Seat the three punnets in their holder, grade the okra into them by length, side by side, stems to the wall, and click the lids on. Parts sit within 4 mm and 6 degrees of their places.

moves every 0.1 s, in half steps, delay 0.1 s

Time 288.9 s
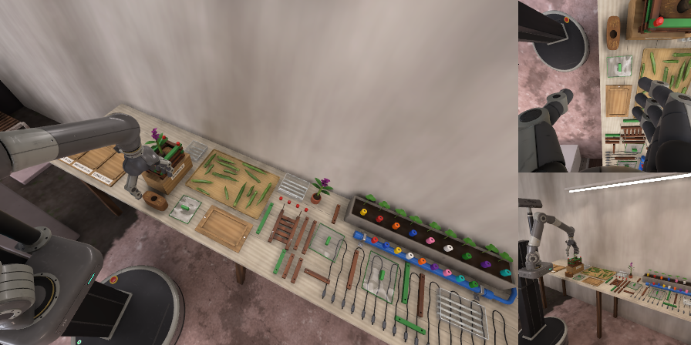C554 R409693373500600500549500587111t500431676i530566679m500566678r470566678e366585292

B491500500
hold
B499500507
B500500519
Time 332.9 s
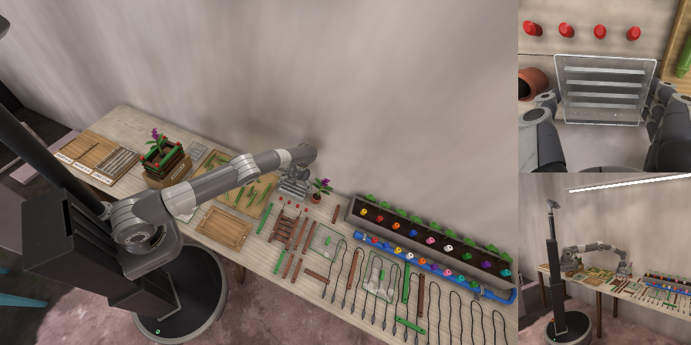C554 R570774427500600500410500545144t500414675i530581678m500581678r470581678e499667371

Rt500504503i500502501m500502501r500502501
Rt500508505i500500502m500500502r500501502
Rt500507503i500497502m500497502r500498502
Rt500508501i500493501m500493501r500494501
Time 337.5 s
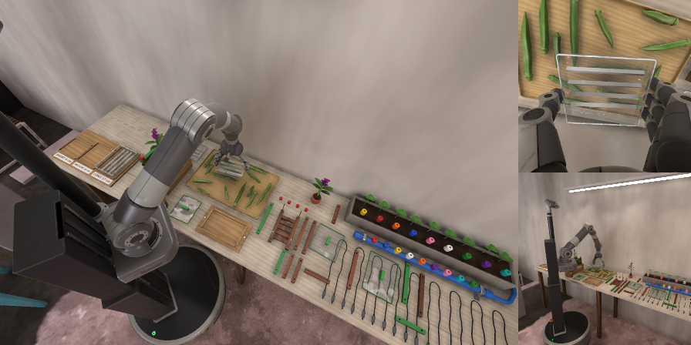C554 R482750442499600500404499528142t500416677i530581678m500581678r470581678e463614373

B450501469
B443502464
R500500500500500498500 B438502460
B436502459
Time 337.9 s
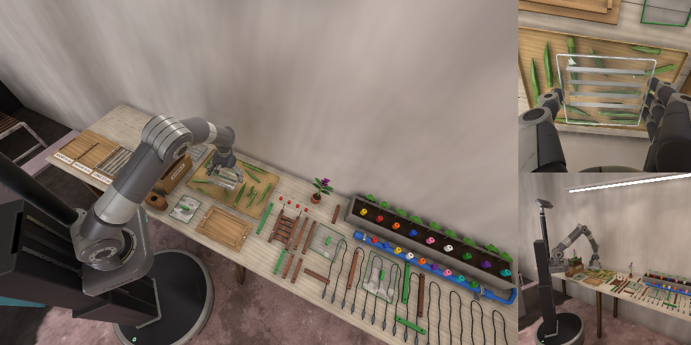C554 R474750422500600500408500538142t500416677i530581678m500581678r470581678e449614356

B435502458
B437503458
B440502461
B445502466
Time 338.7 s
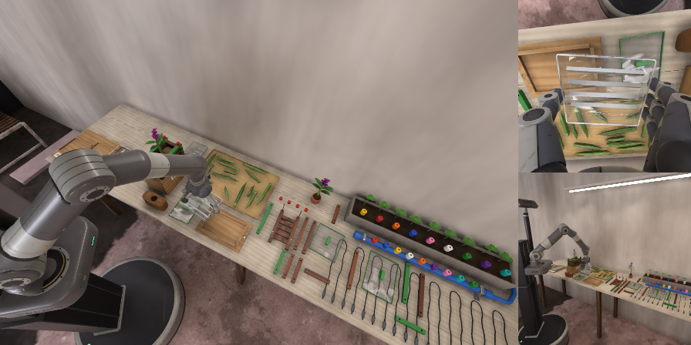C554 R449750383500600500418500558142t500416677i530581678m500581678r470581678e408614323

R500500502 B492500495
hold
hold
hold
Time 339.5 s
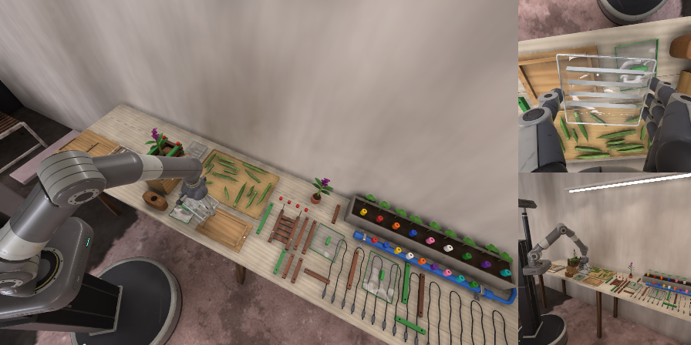C554 R444749381500600500420500560142t500416677i530581678m500581678r470581678e404611321

R412470488502514500500
R396468490502518500500
R384468492500520502500
R378468498500522502500
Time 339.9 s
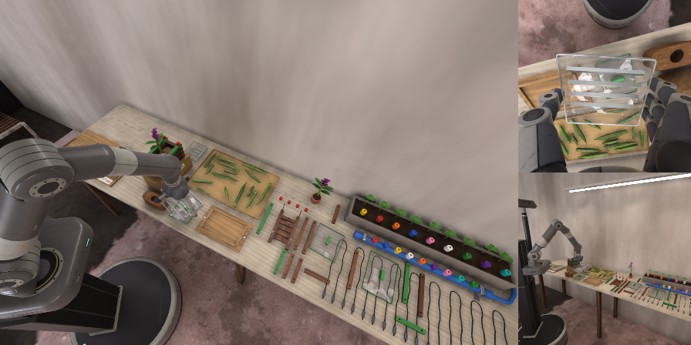C554 R425743379501600501428500569142t500416677i530581678m500581678r470581678e394602320

R378472506502524500500
R378476512502524502500
R378480520500524502500
R380484528500524502500
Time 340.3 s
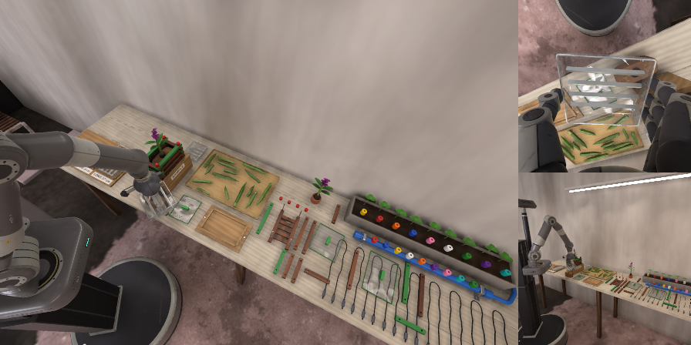C554 R398737380501600503442499581142t500416677i530581678m500581678r470581678e377592319

R382486534502524502500
R384490542502526500500
R384496548502526500500
R386500554502526502500
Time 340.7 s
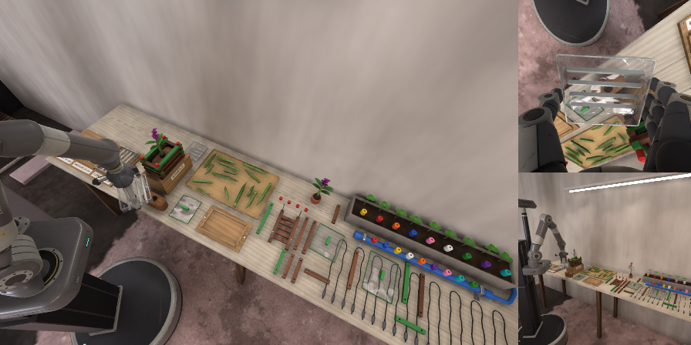C554 R372734388503600503459498591142t500416677i530581678m500581678r470581678e364589323

R392502558502526502500
R394506564502526500500t500508502i500497501m500497501r500495502
R396508570502526500500
R400512574502526500500
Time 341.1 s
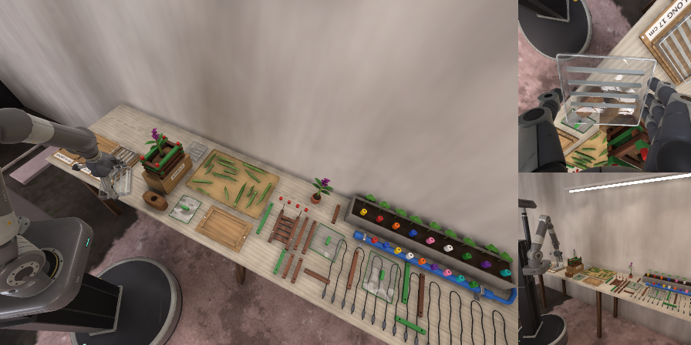C554 R345735403504600503481497598142t500417677i530582678m500582678r470581678e354593336

R404514576502524500500
R406516578502524500500
R408518582504524500500
R412520584504524500500
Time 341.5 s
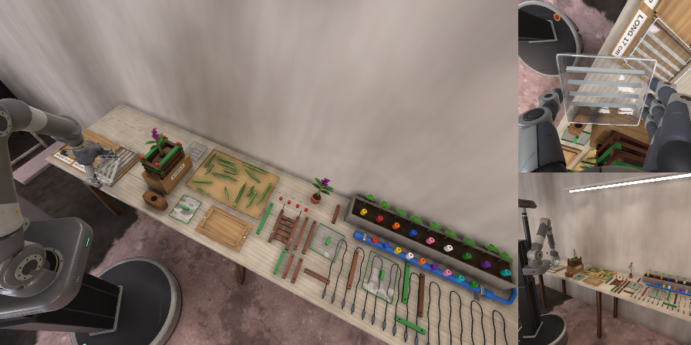C554 R323739421505600503500497600142t500417677i530582678m500582678r470581679e345601352

R416522588504524500500
R418524590502524498500
R420526592502524498500
R422528594504524500500
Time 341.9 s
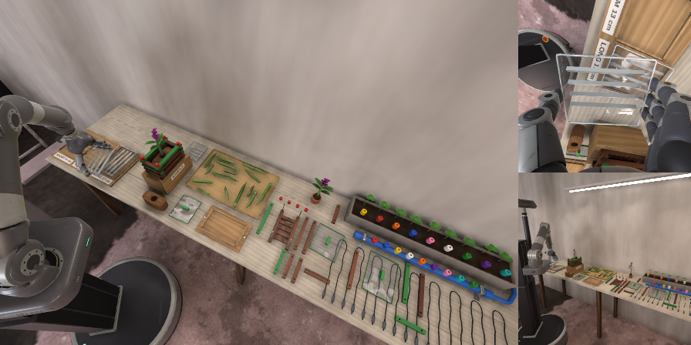C554 R307744438507600502517496599142t500417677i530582678m500582678r470581679e336612364

R428528594504522500500
R434526588504520498500
R438524580504520498500
R446526570504516500500
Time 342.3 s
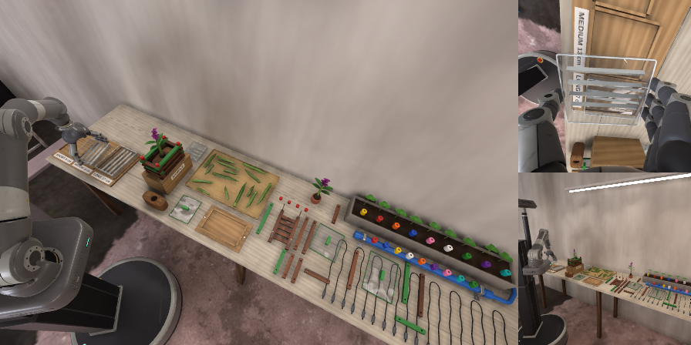C554 R288751460509600502535495593142t500417677i530582678m500582678r470581679e319637378

R458530560502514500500
R466532552502512500500
R478534534
R492534514
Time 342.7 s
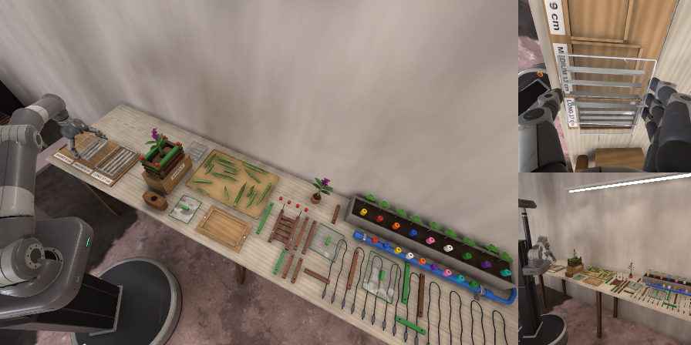C554 R280758470510600501543495590142t500417677i530582678m500582678r470581679e311657383

R500520504
hold
hold
R502498498502502500500
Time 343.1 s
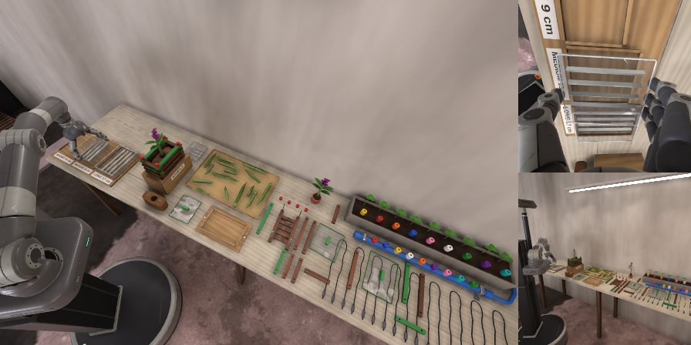C554 R280761471509600502543494590142t500417677i530582678m500582678r470581679e311659384

hold
hold
R500516500
R500532500500500502500
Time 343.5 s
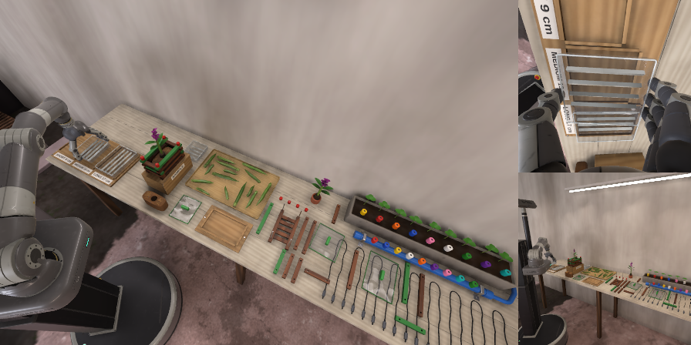C554 R280761471509600503544493590142t500417677i530582678m500582678r470581679e311658383

R500536500
R500528500
R496520498
R494510498
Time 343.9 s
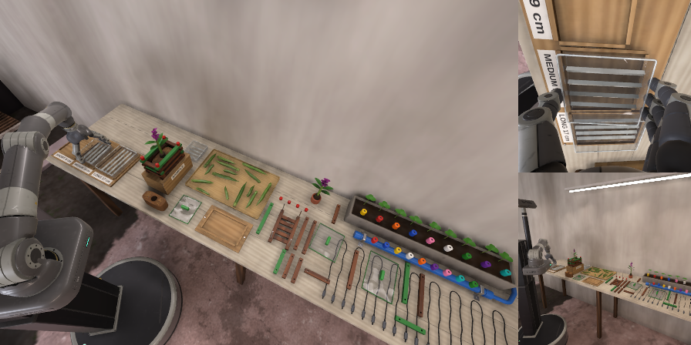C554 R280769471509600503544494590142t500417677i530582678m500582678r470581679e311664384

R494504498
R496502498500500502500
R498504498498500506500
R500506500498500508500
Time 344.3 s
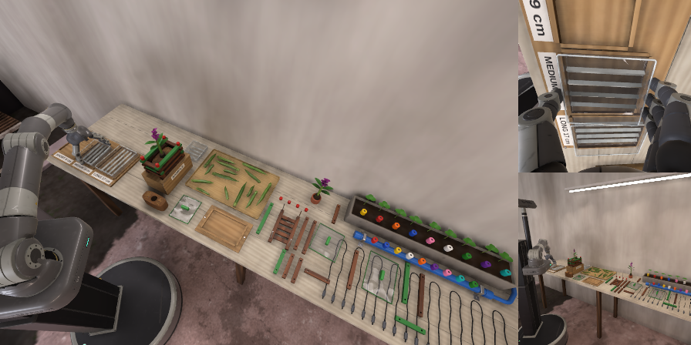C554 R279770470507600502544495590142t500417677i530582678m500582678r470581679e311664385

R502506502498500508500
R502506502498500508500
R502508500500500508500
R502508500500500508500
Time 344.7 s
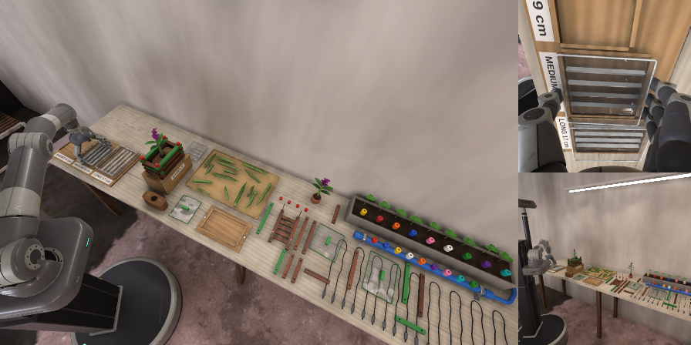C554 R280771470502600501544498590142t500417677i530582678m500582678r470581679e313665385

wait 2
R500500500
hold
Rt500506502i500497501m500497501r500497501
Rt500502500i500499500m500499500r500499500
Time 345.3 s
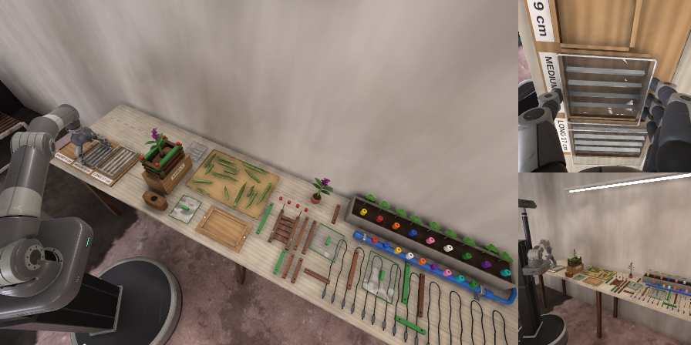C554 R280772471499600501544500590143t500416676i530582678m500582678r470582678e315664386

Rt500499500i500501500m500501500r500501500
Rt500498500i500502500m500502500r500502500
Rt500497500i500504500m500504500r500503500
Rt500498501i500504500m500504500r500504500
Rt500496500i500505500m500505500r500505500
Rt500495500i500504500m500504500r500504500
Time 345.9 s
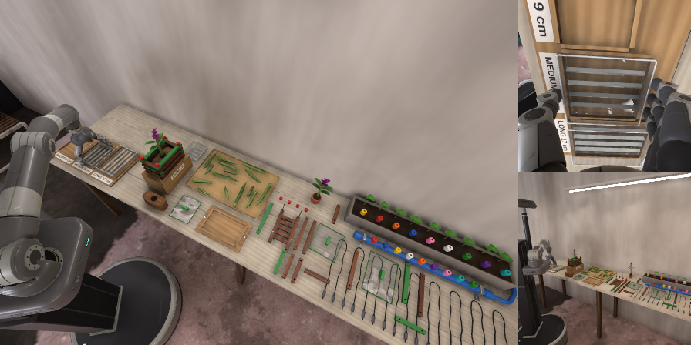C554 R280772471499600501544500590152t500412676i530587678m500587678r470587678e315664386

hold
Rr500501500
R500496500t500499500
R500480500
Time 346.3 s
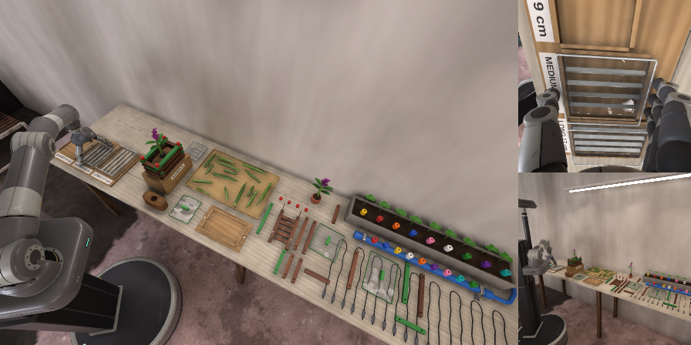C554 R280771471499600501544500590152t500407676i530591678m500591678r470590678e316664386

R502460498
R508430490498502500500
R516412480
R530426460500502500500
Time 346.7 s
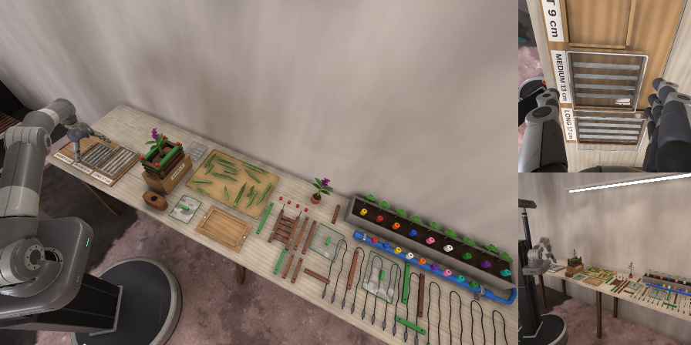C554 R282758469499600500544500590152t500407676i530591678m500590678r470590678e318652384

R546452442500504500500
R556468432498506500500
R564482420498508500500
R570494410498508498500
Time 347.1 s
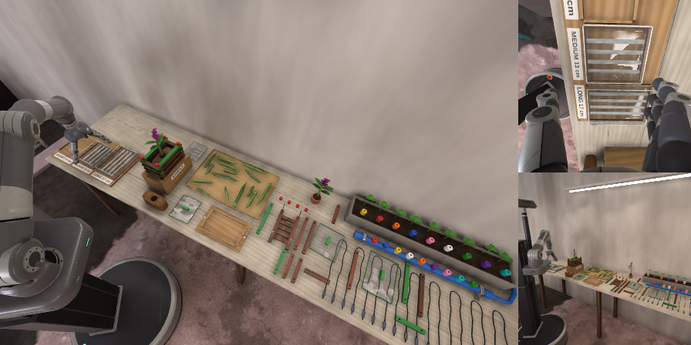C554 R292750457499600501547500588152t500407676i530591678m500590678r470590678e325634378

R576498402498506498500
R580500400498506500500
R584500398498508500500
R582500396498508500500
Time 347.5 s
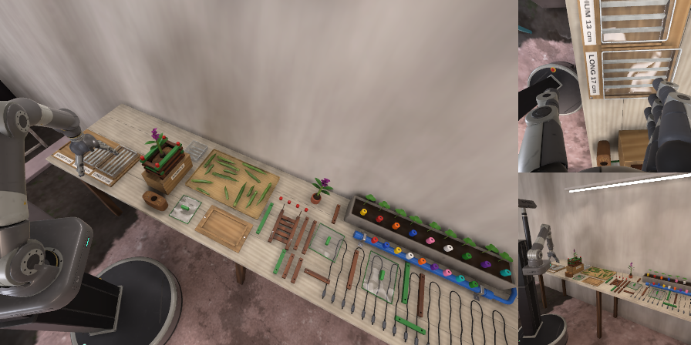C554 R309750435499600501552499585152t500407676i530591678m500590678r470590678e335616368

R580500398498508500500
R580500398496508498500
R582500398496508498500
R582500398498508500500
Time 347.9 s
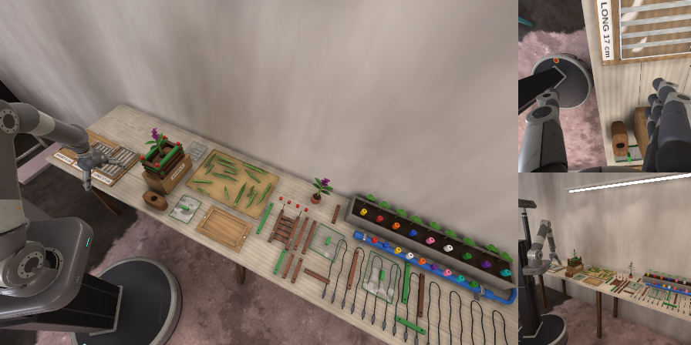C554 R327750413500600501557500582152t500407676i530591678m500590678r470590678e344604355

R582500398498508500500
R580500400498508500500
R572500408498508500500
R564500420498506498500
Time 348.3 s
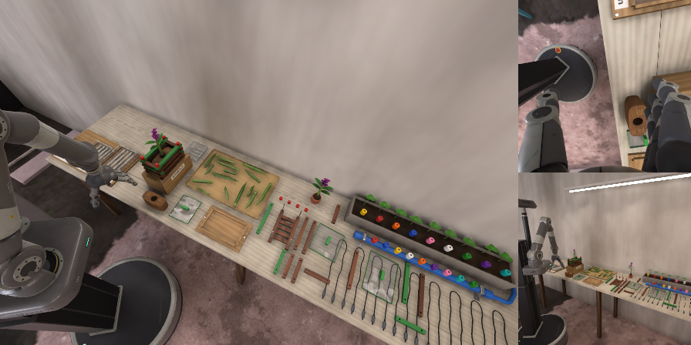C554 R346750391499600501562500578152t500407676i530591678m500590678r470590678e351596343

R548500442498504498500
R530500462498504500500
R514500482
hold
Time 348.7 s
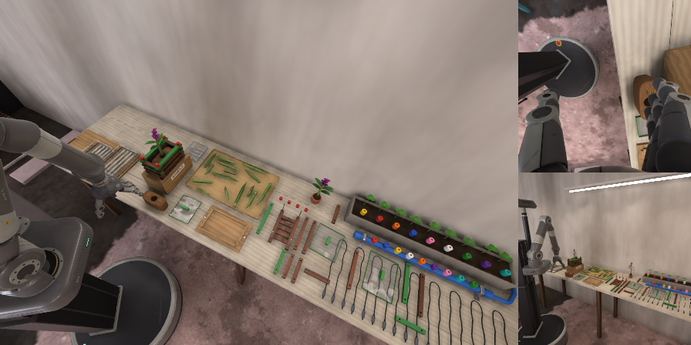C554 R355750379499600500565500576152t500407676i530591678m500590678r470590678e355592335

hold
hold
hold
B501500504
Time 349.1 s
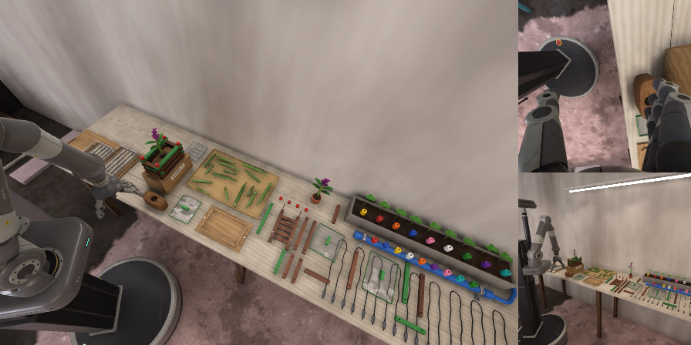C554 R355750379500600500565500576152t500407676i530591678m500590678r470590678e355592335

B503500510
B505500517
B508500524
B510500531
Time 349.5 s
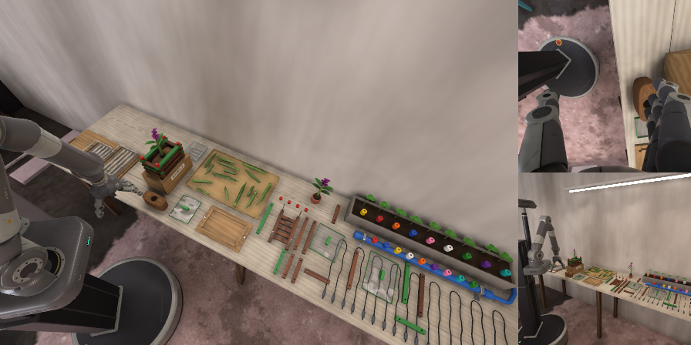C554 R353750381500600500561500579152t500407676i530591678m500590678r470590678e355592337

B512500537
B513501543
R498500500 B515501549
B517501554
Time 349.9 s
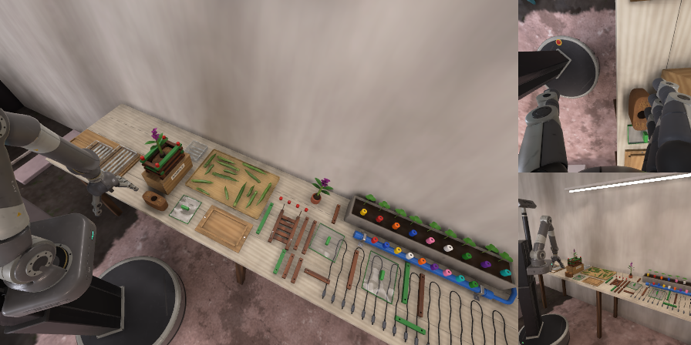C554 R346750385500600500551500586152t500407676i530591678m500590678r470590678e354592342

B519501558
B520501563
R500500500500498500500 B521501568
B522502572
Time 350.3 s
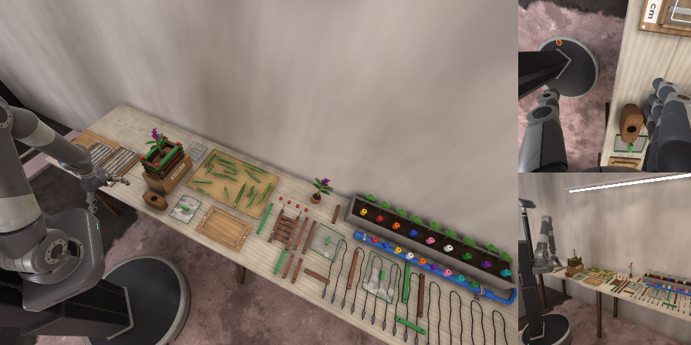C554 R338750389500600500535500594152t500407676i530591678m500590678r470590678e353592347

B524502575
B525502576
B525502578
B525502581
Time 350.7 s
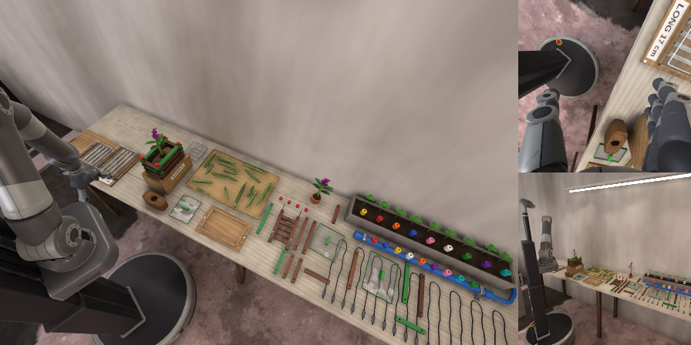C554 R324750392500600500512500599152t500407676i530591678m500590678r470590678e349592355

B526502582
B526502582
B526502581
B525502581
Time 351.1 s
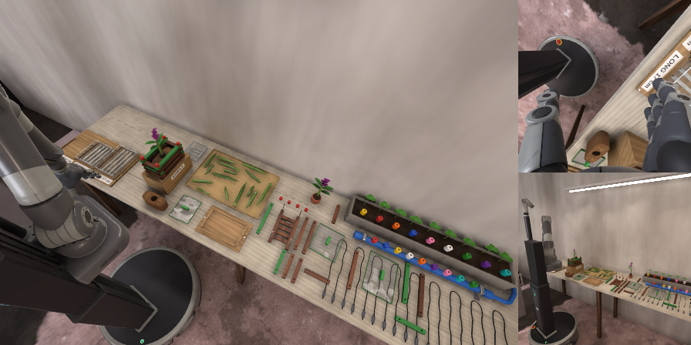C554 R309750392500600500486500599152t500407676i530591678m500590678r470590678e343592363

B525502580
B524502577
B524502574
B523502572
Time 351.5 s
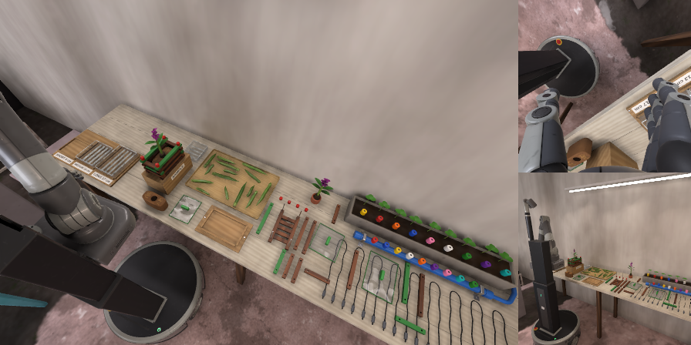C554 R294750388500600500460500592152t500407676i530591678m500590678r470590678e334592369

B521502568
B520502563
B519502559
B517502554
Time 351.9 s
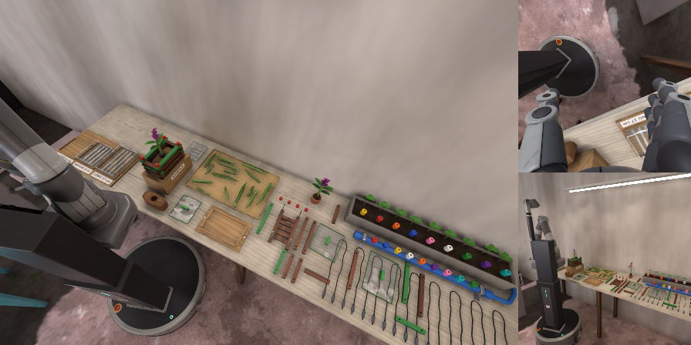C554 R284750382500600500442500582152t500407676i530591678m500590678r470590678e326592372

B515502548
B513501542
B512501537
B510501532
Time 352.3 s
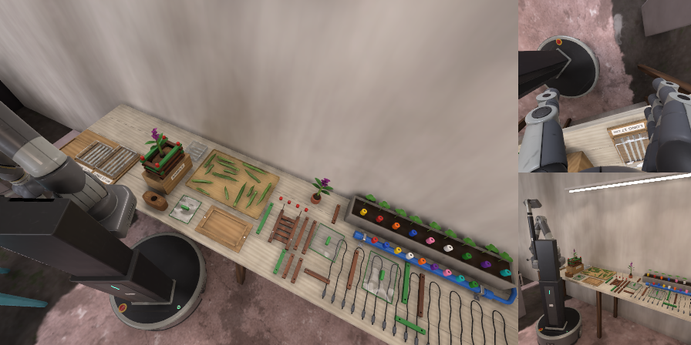C554 R278750378500600500433500574152t500407676i530591678m500590678r470590678e322592372

B508501525
B505501518
B503501512
R502498502500502500500
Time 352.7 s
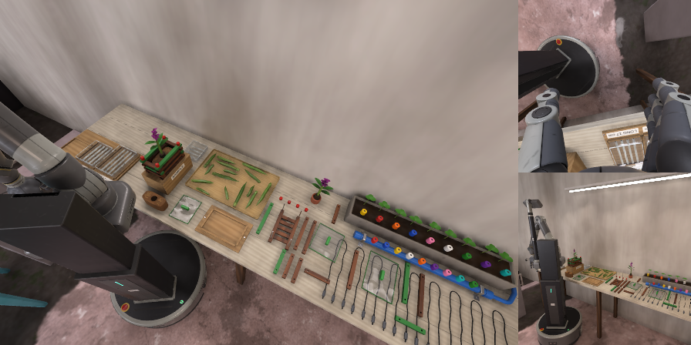C554 R276750375500600500428500569152t500407676i530591678m500590678r470590678e319592373

hold
hold
hold
hold
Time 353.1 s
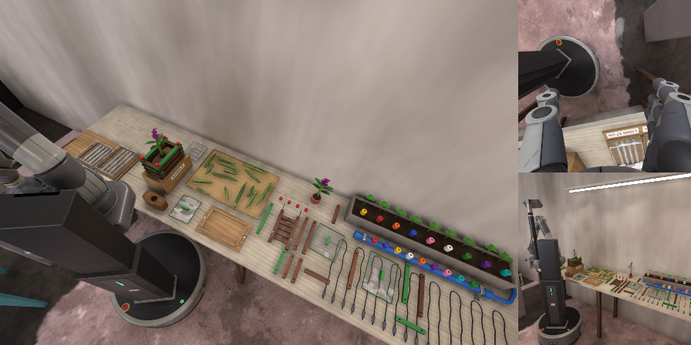C554 R276750375500600500428500569152t500407676i530591678m500590678r470590678e319592373

R508500516500508500500t500509500i500491500m500491500r500491500 B500500500
R520500536500516500500t500512500i500487500m500487500r500488500
R532500560500526500500t500510499i500488500m500488500r500489500
R544498580500536500500t500508499i500495500m500495500r500491500
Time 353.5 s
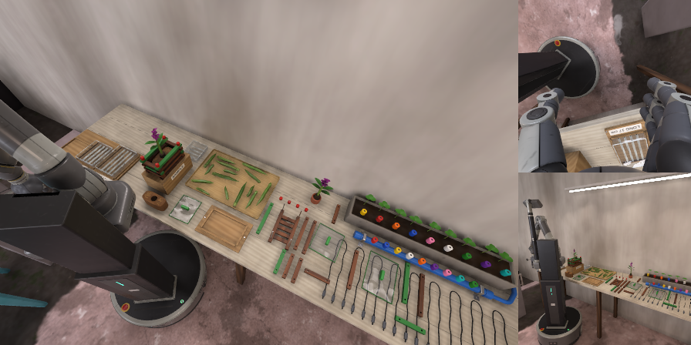C554 R278750380500600500434500575139t500417677i530579678m500579678r470580678e320592374

R552498598500544500500t500507499i500495500m500495500r500496500
R556500608500548500500t500504500i500500499m500499500r500501500
R558500610500548500500t500498500i500498500m500497500r500499500
R560498610502548500500t500499500i500498500m500498500r500497500
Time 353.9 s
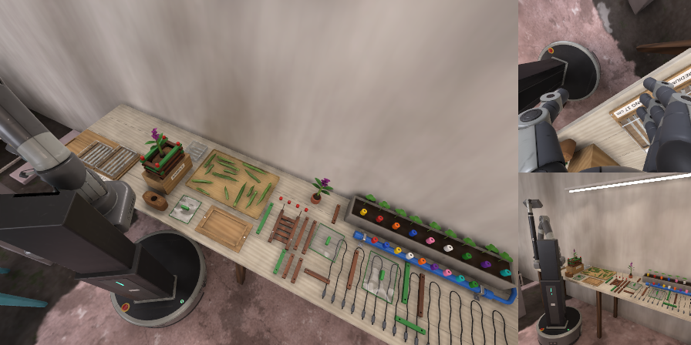C554 R291750406500600499468501595129t500423676i530575678m500575678r470576678e328592384

R562498610502550500500m500499500r500499500
R560500608502550498500t500505500i500496500m500497500r500499500
R562500608502550498500t500501500i500499500m500499500
R564500606500550500500t500503500i500498500m500498500r500498500
